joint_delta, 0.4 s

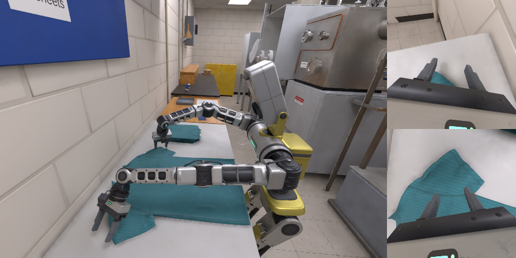R joints 105 17 -119 56 -84 81 -84, 617 -215 933, 17 -30 -94, -86 -51 0, 59. L joints 87 5 -122 7 -95 69 -107, 695 360 900, 29 56 -78, 89 -46 0, 66. Torso joints 355. Base. Camera 365 760 1501, 4 -91 -41, -100 -6 4

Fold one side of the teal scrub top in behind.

R508501483507508490494500 L581610498765468522612500 B500500500
